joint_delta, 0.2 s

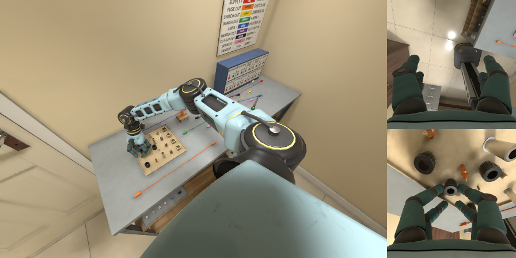R joints 81 30 -107 66 -73 67 -2, 527 -157 27, -14 21 -97, -84 -55 0, 22, tips 19 -20 131, 19 18 131, -19 15 131, -19 -15 131. L joints 136 67 -115 118 -67 98 -41, 391 270 327, 0 0 -100, 0 -100 0, 112, tips 19 66 131, 19 -66 131, -19 -66 131, -19 66 131. Torso joints 722. Base. Head -52 50. Camera 102 -60 619, 40 -51 -76, -78 -62 0

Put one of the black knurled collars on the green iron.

R516512500520502510506480t500514495i500479491m500483492r500517492 B500500500 E501500
